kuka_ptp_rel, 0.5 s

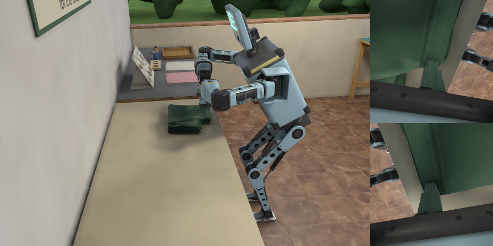R joints 123 33 -102 122 87 -76 -1, 400 -92 863, 0 7 -100, 100 1 0, 0. L joints 117 29 -95 120 86 -82 3, 400 69 866, 0 -7 -100, -100 -4 0, 0. Torso joints 381. Base. Camera 619 1917 1764, -3 -89 -46, -100 5 -3

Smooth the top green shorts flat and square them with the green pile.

R: PTP_REL {A1 0.19, A2 0.14, A3 0.29, A4 -0.03, A5 0.36, A6 -0.26, A7 -0.22}
R: GRIP(0.3)
L: PTP_REL {A1 0.03, A2 0.00, A3 0.17, A4 -0.04, A5 0.11, A6 -0.14, A7 -0.05}
L: GRIP(0.3)
